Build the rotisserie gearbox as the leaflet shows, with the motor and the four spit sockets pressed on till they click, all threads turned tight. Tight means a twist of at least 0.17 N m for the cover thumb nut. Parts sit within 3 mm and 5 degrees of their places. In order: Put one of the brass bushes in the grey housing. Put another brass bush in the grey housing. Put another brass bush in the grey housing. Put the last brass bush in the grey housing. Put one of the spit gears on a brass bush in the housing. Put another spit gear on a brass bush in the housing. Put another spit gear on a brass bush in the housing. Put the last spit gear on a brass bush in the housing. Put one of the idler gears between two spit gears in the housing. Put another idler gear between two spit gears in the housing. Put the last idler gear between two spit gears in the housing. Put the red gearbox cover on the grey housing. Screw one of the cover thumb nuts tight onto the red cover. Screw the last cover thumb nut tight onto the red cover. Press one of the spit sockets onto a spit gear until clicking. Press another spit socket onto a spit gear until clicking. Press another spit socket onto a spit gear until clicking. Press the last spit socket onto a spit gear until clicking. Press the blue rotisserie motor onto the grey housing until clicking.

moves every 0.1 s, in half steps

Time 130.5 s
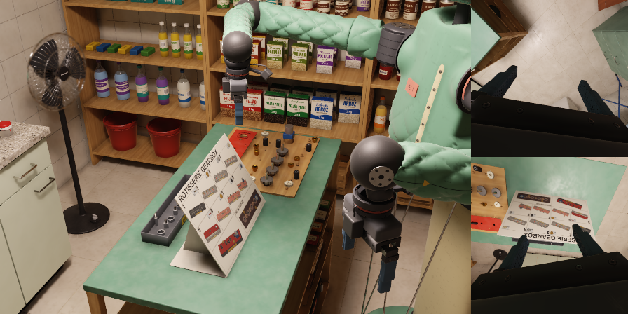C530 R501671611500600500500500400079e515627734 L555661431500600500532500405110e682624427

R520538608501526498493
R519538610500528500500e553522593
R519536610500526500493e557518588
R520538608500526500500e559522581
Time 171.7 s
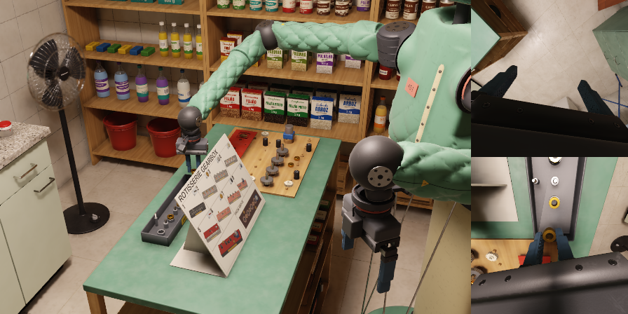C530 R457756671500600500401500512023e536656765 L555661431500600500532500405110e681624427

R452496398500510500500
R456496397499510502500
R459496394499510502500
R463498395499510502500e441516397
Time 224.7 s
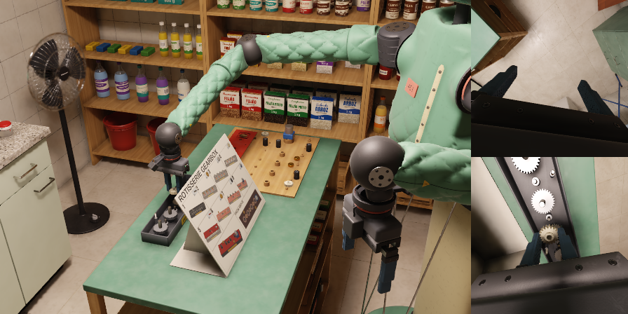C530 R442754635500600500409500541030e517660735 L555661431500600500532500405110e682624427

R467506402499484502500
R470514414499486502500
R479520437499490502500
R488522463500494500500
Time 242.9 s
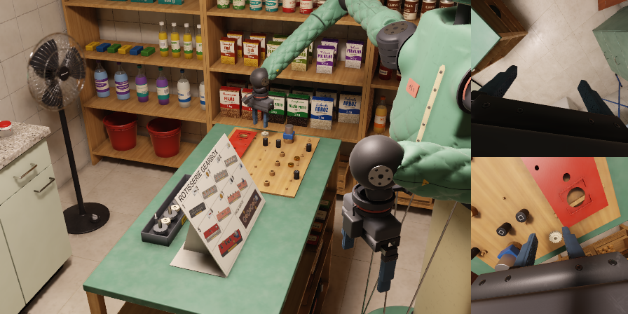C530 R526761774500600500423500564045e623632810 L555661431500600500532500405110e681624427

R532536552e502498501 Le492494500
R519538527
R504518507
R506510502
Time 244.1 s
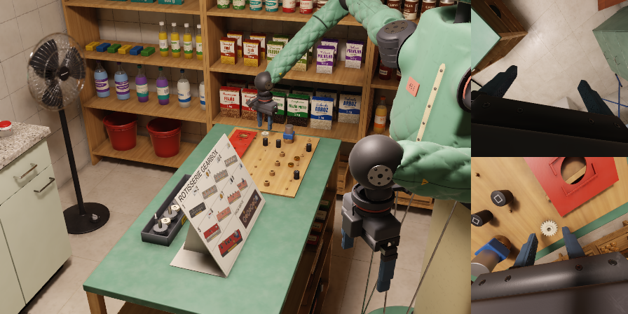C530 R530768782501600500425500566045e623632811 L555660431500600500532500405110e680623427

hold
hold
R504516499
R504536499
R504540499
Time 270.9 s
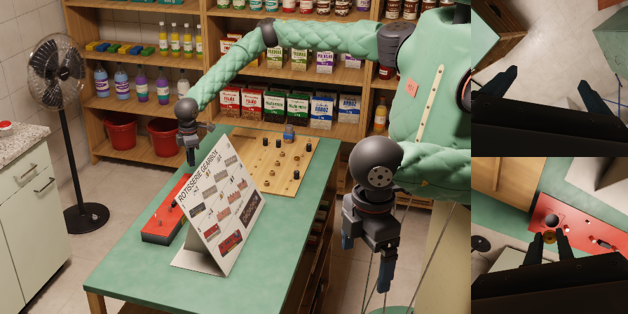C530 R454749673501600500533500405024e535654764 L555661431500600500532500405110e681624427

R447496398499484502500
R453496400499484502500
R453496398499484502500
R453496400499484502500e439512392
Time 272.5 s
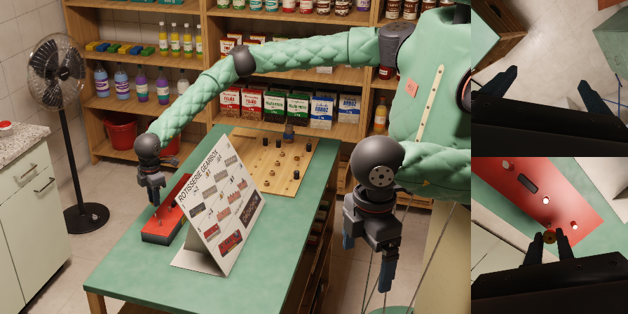C530 R428755620500600500557500418024e509663713 L556661431500600500532500405110e682624427

R502538501
R501532502
R503526503
R503518503
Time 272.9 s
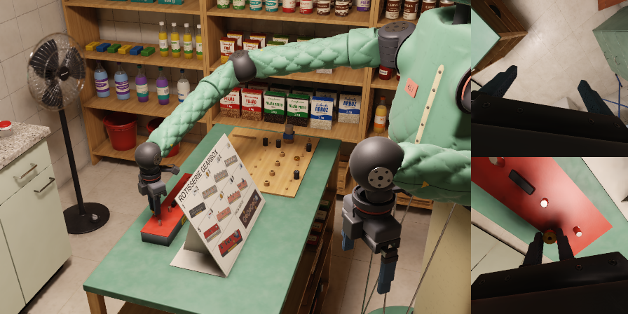C530 R428763620500600500557500418024e509667711 L555661431500600500532500405110e682624427

R501514502
R503514503
R503510503
hold
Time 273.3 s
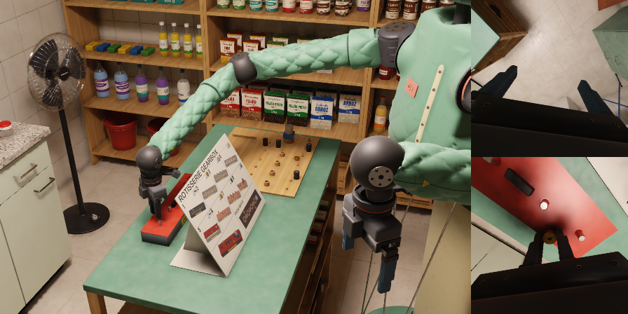C530 R428766620499600500557501418024e509668710 L555661431500600500532500405110e682624427

hold
hold
R504498501498544499500
R504498501498590499500
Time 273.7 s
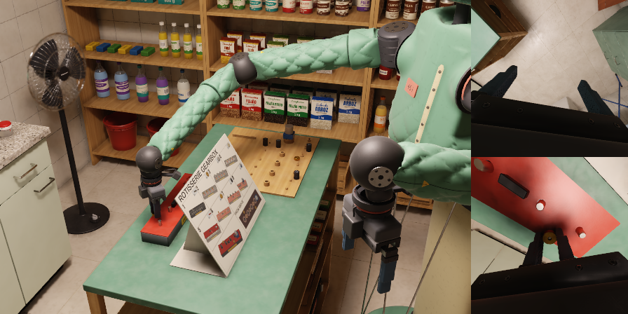C530 R428766620500600500540500408024e509668711 L555661431500600500532500405110e682624427

R502498501498612499500e494510473
R502498501498614499500
R502498501498614499500
R502498501498614501500
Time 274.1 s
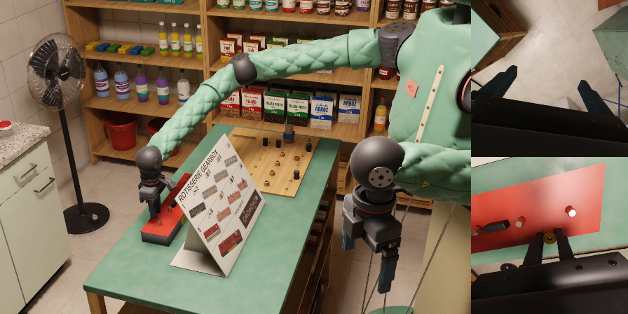C530 R428766620500600500470500405024e509669710 L555661431500600500532500405110e682624427

R502498501499612502500
R502498501499612502500
R502498501498614501500
R502498501498614501500
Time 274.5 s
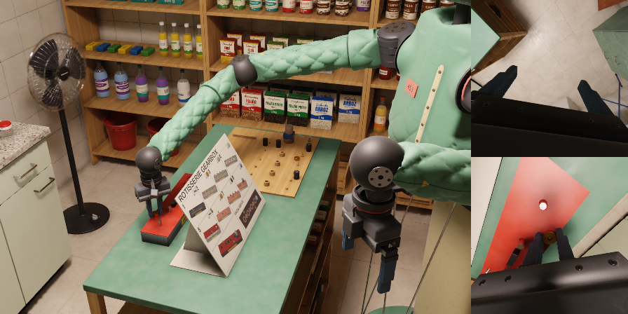C530 R428766620499600500407500464024e509670710 L555661431500600500532500405110e682624427

R501498502498612501500
R501498502498614499500
R501498502498612501500e495512475
R501498502499614502500
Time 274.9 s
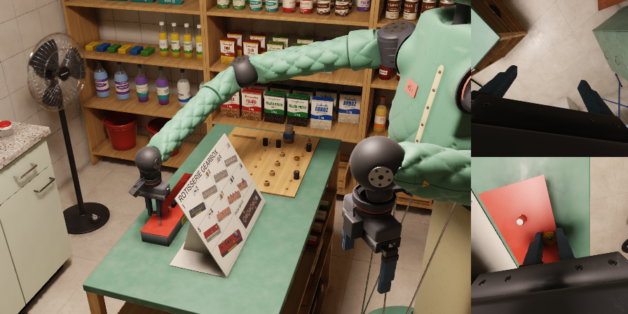C530 R427766620499600500410499543024e510672710 L555661431500600500532500405110e682624427

R501498502500614500500
R501498502500612500500
R503498503500614500500
R503498503499612502500
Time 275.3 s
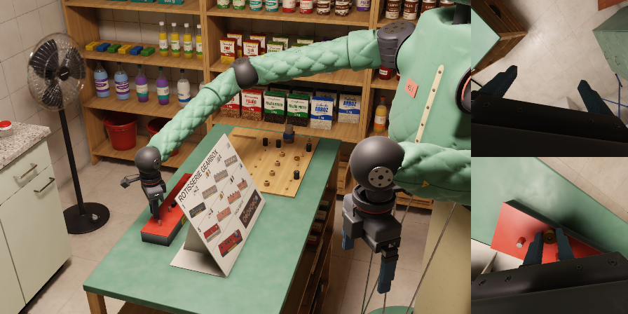C530 R427766620500600500460499592024e510673710 L555661431500600500532500405110e682624427

R503498503499612502500
R503498503500612500500
R503498503498614499500e497512476
R503498503498614499500
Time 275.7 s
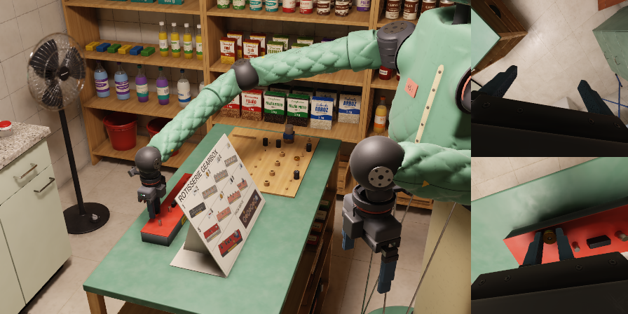C530 R427766620499600501547500588024e511675711 L555661431500600500532500405110e682624427

R503498503498614499500
R505498504500614500500
R504498501499614502500
R504498501498614501500
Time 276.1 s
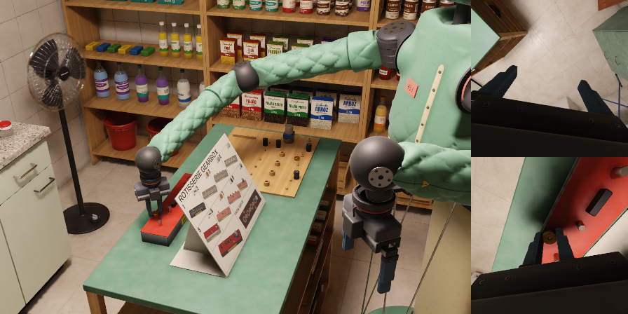C530 R427766621500600501596500527024e511676711 L555661431500600500532500405110e682624427

R504498501498612501500
R504498501498596499500
R504498501500574500500e497510476
R504498501500546500500
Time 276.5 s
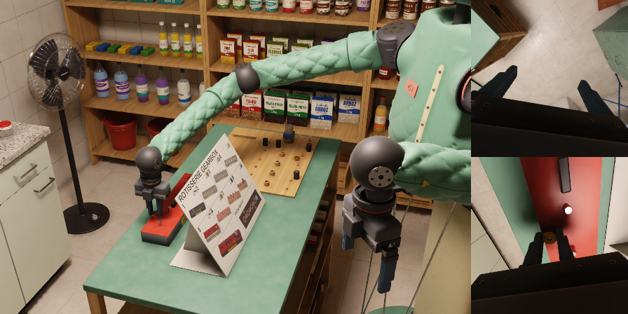C530 R428766621500600501594500465024e512678711 L555661431500600500532500405110e682624427

hold
hold
R504498501498500499510
R504498501498500499509
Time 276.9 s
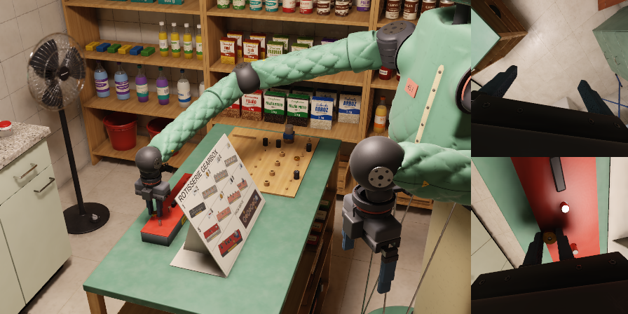C530 R428766621500600500592500460024e512678711 L555661431500600500532500405110e682624427

R504498501500498500500
hold
hold
R499496504500468500500
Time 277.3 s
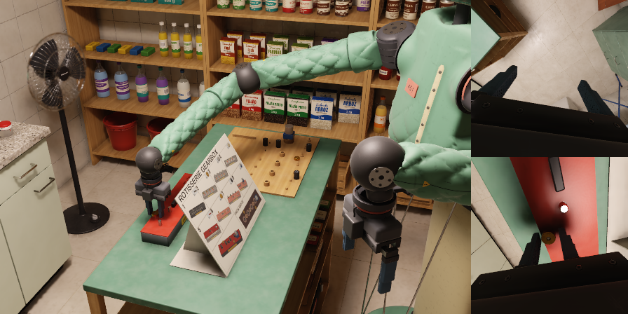C530 R428766620500600501592500461033e512678711 L555661431500600500532500405110e682624427

R499498504500422500500
R499498502500392500500
R501498502500384500500
R501496502500384500500
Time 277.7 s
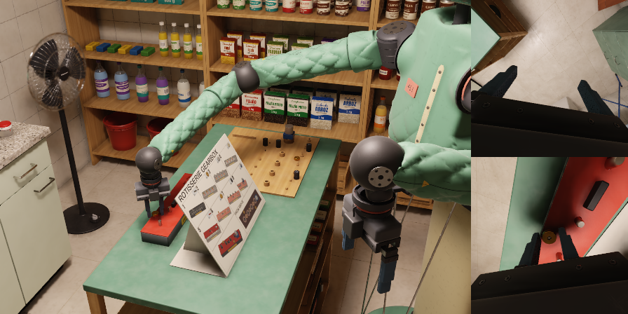C530 R428766620499600501593500536033e511677711 L555661431500600500532500405110e682624427

R501496502501384498500
R501496502501384498500
R502498501500384500500e491492474
R501498502500382500500
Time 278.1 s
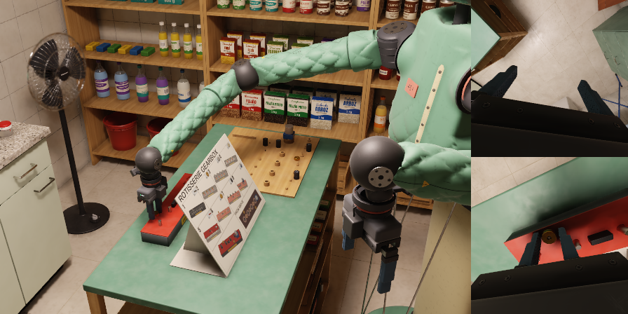C530 R428766620500600501537500593033e511675711 L555661431500600500532500405110e682624427

R502496501500386500500
R501498502500384500500
R501496502500386500500
R501496502500384500500
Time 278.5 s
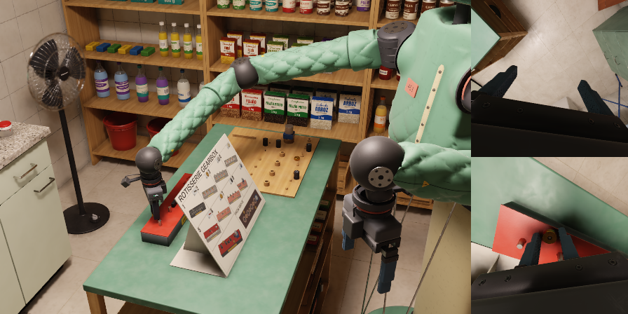C530 R428766620499600501466499594033e510673711 L555661431500600500532500405110e682624427

R503496503500384500500
R501498502500382500500
R501498502501386498500
R501496502501386498500
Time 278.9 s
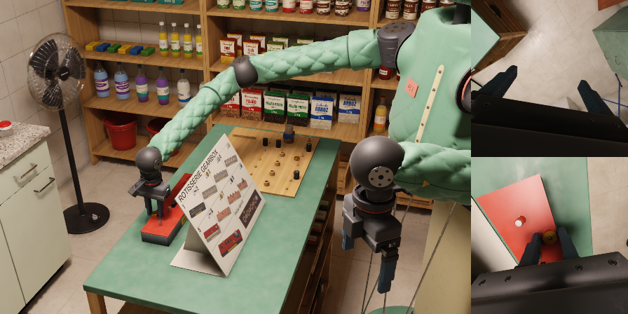C530 R428766620500600500404500529033e510672711 L555661431500600500532500405110e682624427

R501496502500384500500
R501498502500386500500
R503498503500384500500e491496474
R503498503500386500500
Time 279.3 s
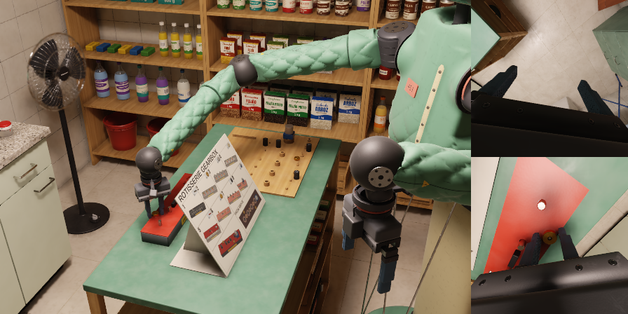C530 R428766620499600500414499449033e509670710 L555661431500600500532500405110e682624427

R501496502500382500500
R501496502501384498500
R501496502501384498500
R501498502500386500500
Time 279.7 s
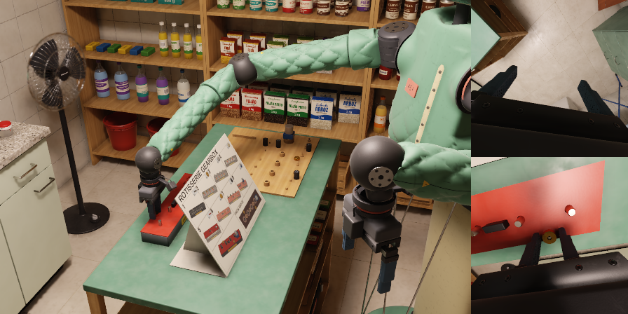C530 R428766620500600500480500402033e509669710 L555661431500600500532500405110e682624427

R501498502500386500500
R501496502500410500500
R503496503500440500467
R503498503500470500500
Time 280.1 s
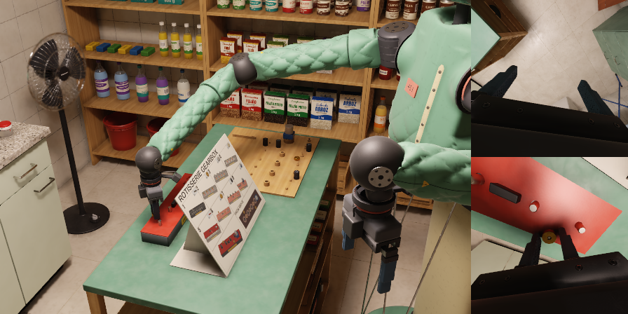C530 R428766620500600500536500407032e509669710 L555661431500600500532500405110e682624427

hold
R501498502500498500500
R501498502500502500500
R501498502500532500500
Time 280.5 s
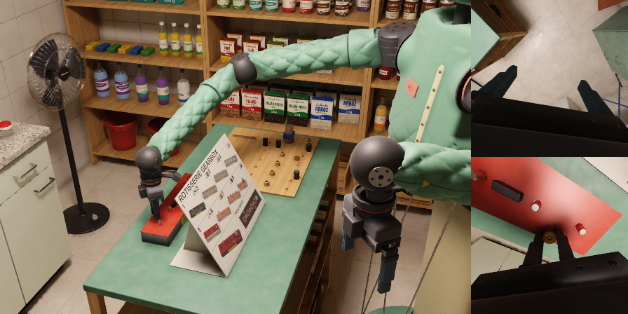C530 R428766620500600500537500407024e509669710 L555661431500600500532500405110e682624427

R502498501500576500500
R501498502500604500500
R501498502500614500500e497510476
R501498502499614502500
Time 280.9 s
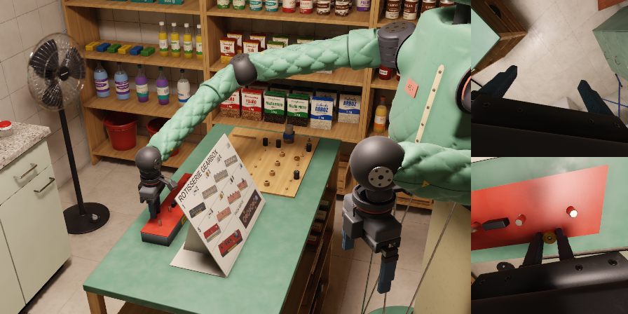C530 R428766620500600500474500403024e509669710 L555661431500600500532500405110e682624427

R501498502499616502500
R501498502499616502500
R501498502498614499500
R501498502498612501500
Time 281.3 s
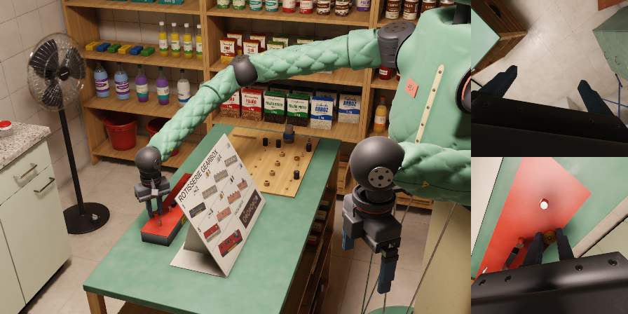C530 R428766620500600500412500453024e509670710 L555661431500600500532500405110e682624427

R501498502499614502500
R501498502499616502500e498512479
R503498503499616502500
R503498503499614502500
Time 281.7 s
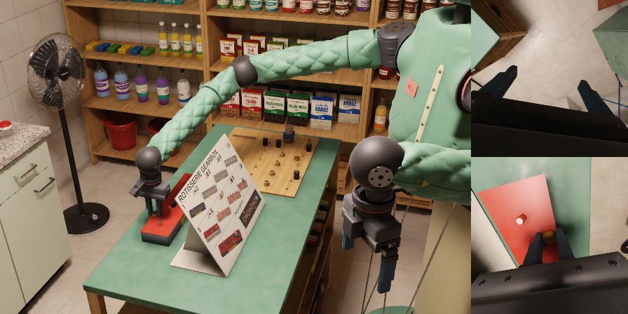C530 R428766620499600500409499542024e510672711 L555661431500600500532500405110e682624427

R503498503500614500500
R503498503500612500500e497512476
R503498503500614500500
R503498503500616500500
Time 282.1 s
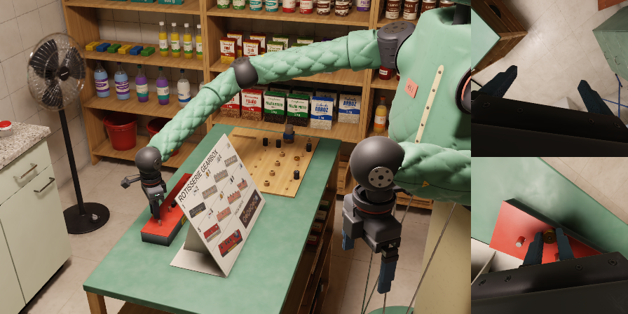C530 R427766620500600500458500591024e510673711 L555661431500600500532500405110e682624427

R503498503500614500500
R503498503499616502500
R504498501499612502500
R504498501500612500500
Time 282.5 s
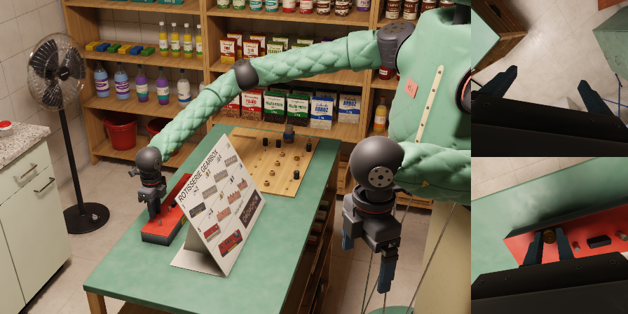C530 R427766620499600501538500592024e511675711 L555661431500600500532500405110e682624427

R504498501498612499500e495510474
R504498501498614499500
R504498501498614499500
R504498501499614502500
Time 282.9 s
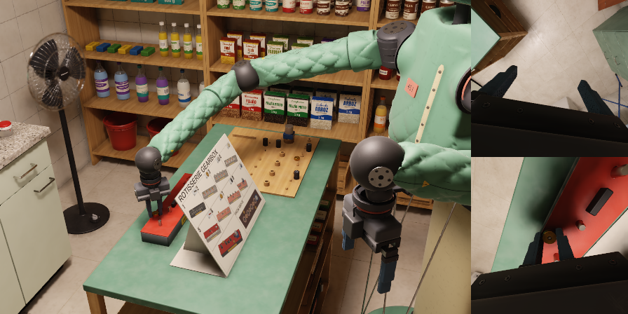C530 R428766620500600501593500536024e511676711 L555661431500600500532500405110e682624427

R504498501499612502500
R504498501498596499500
R502498501498574499500
R502498501500544500500
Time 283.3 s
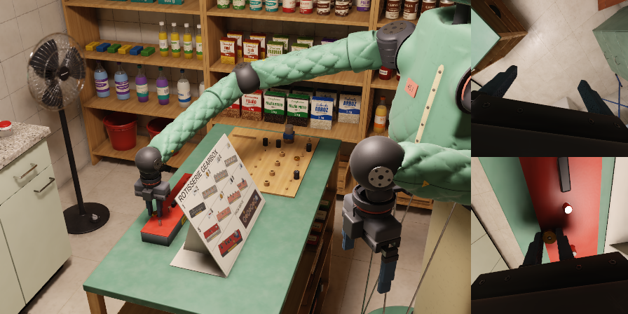C530 R428766620500600501595500469024e512678711 L555661431500600500532500405110e682624427

R502498501500518500500
hold
hold
R502498501498500499510
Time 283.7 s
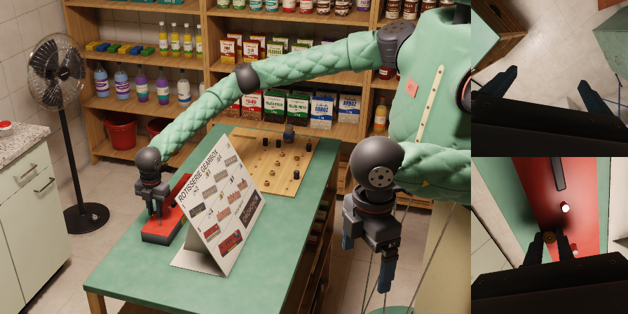C530 R428766620500600501592500461024e512678711 L555661431500600500532500405110e682624427

R502498501498500501509
hold
R501496502500500500500
R501496502500486500500
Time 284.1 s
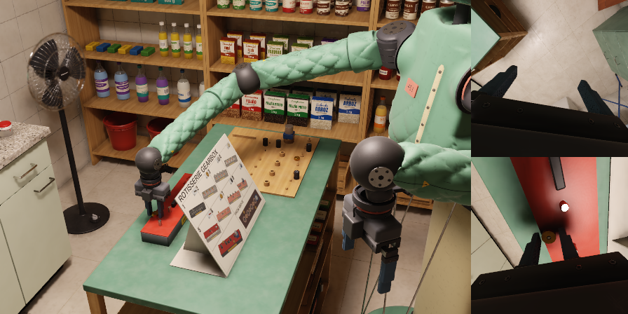C530 R428766620500600500592500461033e512679711 L555661431500600500532500405110e682624427

R501496502500444500500
R501498504500406500500
R501496504500388500500
R503498503500384500500
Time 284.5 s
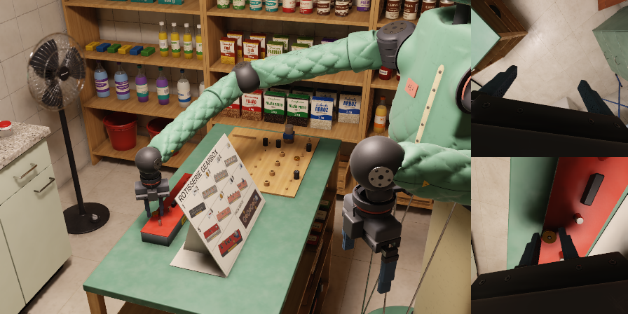C530 R428766620500600500597500525033e512677711 L555661431500600500532500405110e682624427

R503498503500382500500
R501498502502384501500e491492474
R501496502502384501500
R501496502500384500500
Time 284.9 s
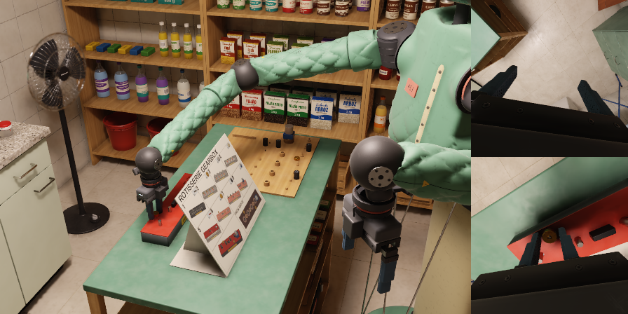C530 R428766620499600501546500589033e511675711 L555661431500600500532500405110e682624427

R503498503501386498500
R501498502500386500500
R501496502500382500500
R501496504500384500500
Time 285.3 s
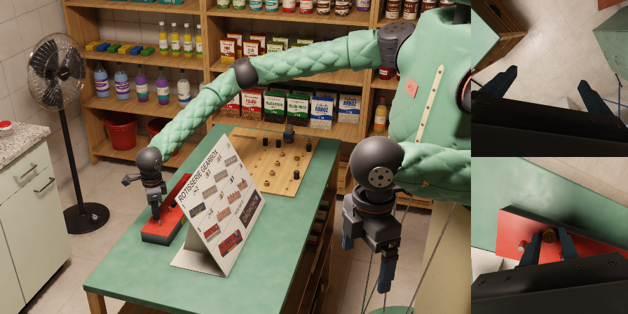C530 R428766620499600500466499594033e510673711 L555661431500600500532500405110e682624427

R501496502500386500500
R501498502500384500500
R501498502500382500500
R501496502501386498500e492496472
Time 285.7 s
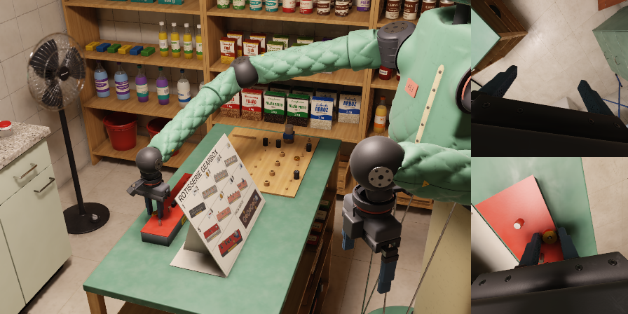C530 R428767620499600500408499539033e510672711 L555661431500600500532500405110e682624427

R501496502501386498500
R501496502500384500500
R503498503500384500500
R501496502500386500500
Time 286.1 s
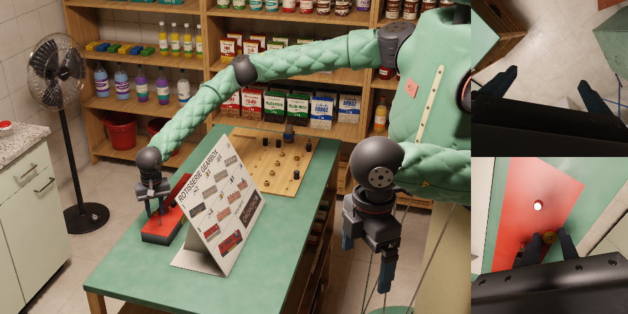C530 R428766620499600500409499458033e510670711 L555661431500600500532500405110e682624427

R501498502500384500500
R501498502500386500500
R501498502501384498500
R501496502501384498500
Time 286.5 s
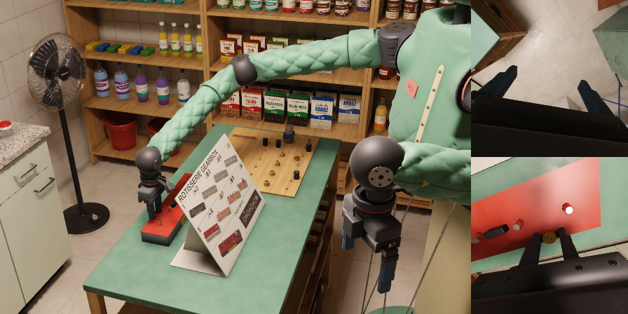C530 R428767620500600500468500405033e509670710 L555661431500600500532500405110e682624427

R503496503500386500500
R503496503500392500500e493498475
R501498502500422500500
R500496500500456500467
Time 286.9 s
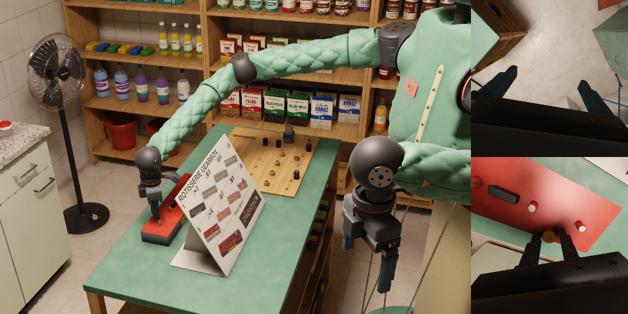C530 R428766620500600500533500406033e509668710 L555661431500600500532500405110e682624427

R503500503500480500500
hold
hold
hold
hold
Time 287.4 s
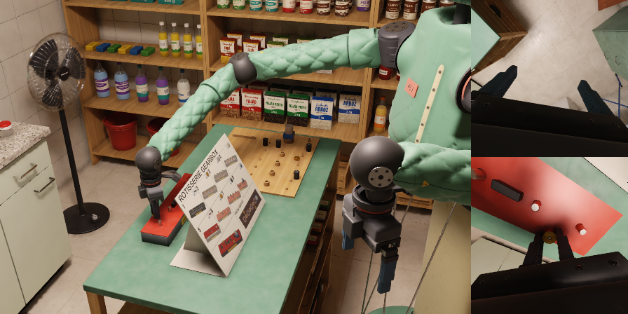C530 R428766620500600500538500407024e509668710 L555661431500600500532500405110e682624427

R502498501500514500500
R502498501500554500500
R502498501500592500500
R501498502499612502500
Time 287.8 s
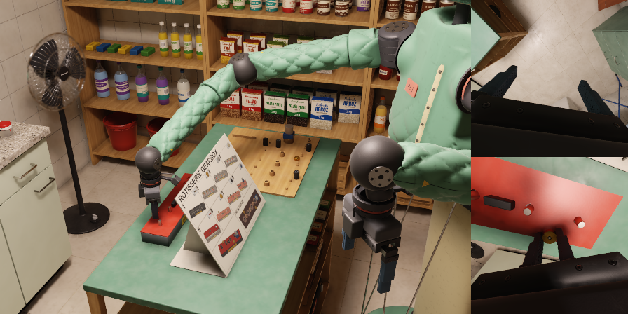C530 R428766620500600500505500400024e509669710 L555661431500600500532500405110e682624427

R501498502499616502500
R501498502500612500500
R501498502498614499500
R501498502498614501500
